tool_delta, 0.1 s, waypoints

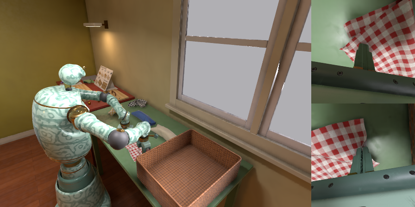R -81 795 880, -1 100 -1, 46 0 -89, 2. L -227 799 1048, 0 100 1, 99 0 -12, 0. Base. Camera 819, 0 43 90, 100 0 0

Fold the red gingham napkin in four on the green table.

R501500500500499500498 L500500506500500501501 B500500500
